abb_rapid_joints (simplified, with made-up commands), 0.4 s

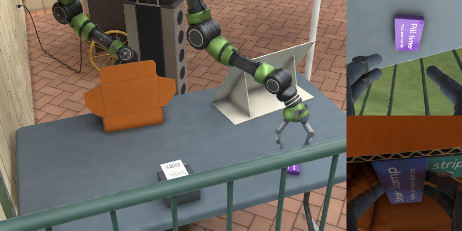R joints -81 -23 93 -44 -88 -26, 231 -24 786, 35 26 -90, -59 81 0, 49, tips 0 -34 145, 12 32 146, -12 32 146. L joints 72 10 70 -1 -34 -141, 299 723 842, 43 8 -90, -18 98 0, 63, tips 0 41 145, 12 -40 147, -12 -40 147. Torso joints 758. Base. Camera 1626 885 1876, -75 -35 -57, -39 92 -5
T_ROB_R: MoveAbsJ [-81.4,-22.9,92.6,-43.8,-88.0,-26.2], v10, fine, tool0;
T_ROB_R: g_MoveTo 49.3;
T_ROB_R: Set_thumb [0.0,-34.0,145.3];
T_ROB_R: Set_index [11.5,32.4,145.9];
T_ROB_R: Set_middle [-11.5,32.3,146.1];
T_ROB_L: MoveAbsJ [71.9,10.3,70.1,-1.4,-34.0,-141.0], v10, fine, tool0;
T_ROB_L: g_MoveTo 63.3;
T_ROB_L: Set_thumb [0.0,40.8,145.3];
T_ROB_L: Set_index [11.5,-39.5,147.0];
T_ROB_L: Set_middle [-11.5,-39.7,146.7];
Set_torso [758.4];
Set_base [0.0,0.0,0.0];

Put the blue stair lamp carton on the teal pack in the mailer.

T_ROB_R: MoveAbsJ [-81.3,-22.5,91.1,-43.8,-87.1,-25.6], v20, fine, tool0;
T_ROB_R: g_MoveTo 34.6;
T_ROB_R: Set_thumb [0.0,-25.4,143.8];
T_ROB_R: Set_index [11.5,24.9,144.5];
T_ROB_R: Set_middle [-11.5,25.8,144.8];
T_ROB_L: g_MoveTo 67.8;
T_ROB_L: Set_thumb [0.0,44.9,145.3];
T_ROB_L: Set_index [11.5,-43.7,147.0];
T_ROB_L: Set_middle [-11.5,-43.9,146.7];
